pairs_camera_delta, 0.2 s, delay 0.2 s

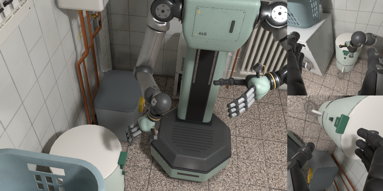R -17 195 1289, -38 71 59, -89 -10 -45, 83, tips 0 -51 145, 23 50 147, 0 50 146, -23 50 147. L 278 0 995, -95 31 9, -13 -63 76, 126, tips 0 76 145, 23 -74 147, 0 -74 147, -23 -74 147. Camera 1811, 0 -70 -71

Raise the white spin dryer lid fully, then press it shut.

done
